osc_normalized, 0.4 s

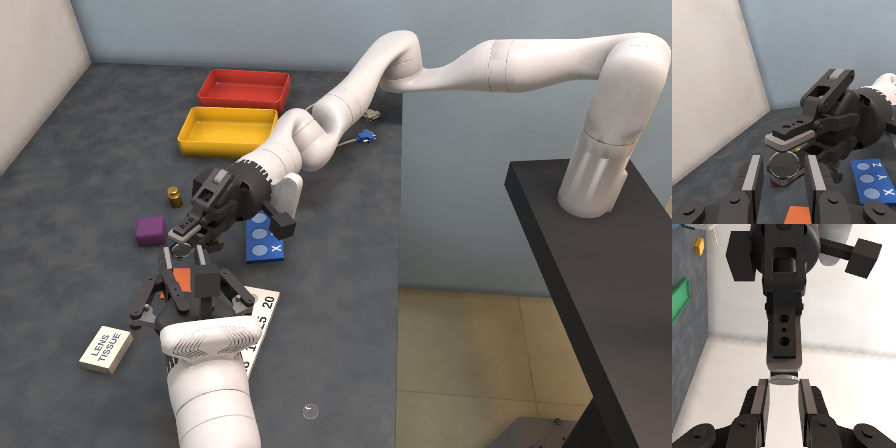R 737 -46 189, 48 86 18, -25 -7 97, 21. L 733 3 191, 26 -96 0, -93 -26 -26, 30. Camera 580 444 687, -4 -71 -71, -100 6 -1

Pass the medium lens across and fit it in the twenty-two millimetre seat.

[0.000, 0.000, 0.000, 0.000, 0.000, 0.000, 0.63, 0.006, -0.017, -0.006, 0.000, 0.000, 0.000, 0.30]
